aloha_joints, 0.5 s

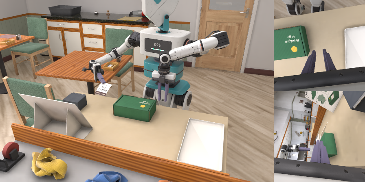R joints -31 50 24 111 132 -57 7, 401 -279 149, 52 83 -18, -10 -15 -98, 0. L joints 124 40 -125 114 -70 71 75, 411 184 162, 0 0 -100, -22 98 0, 26. Torso joints 338. Base. Camera 1542 728 845, -75 -48 -45, -54 84 -1
[2.170, 0.698, -2.175, 1.983, -1.219, 1.234, 1.306, 0.21, -0.548, 0.874, 0.424, 1.931, 2.299, -0.996, 0.121, 0.00, 0.338, 0.000, 0.000, 0.000]

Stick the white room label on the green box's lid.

[2.171, 0.699, -2.174, 1.984, -1.218, 1.235, 1.306, 0.21, -0.515, 0.859, 0.113, 2.237, 2.047, -0.610, 0.273, 0.00, 0.338, 0.000, 0.000, 0.000]
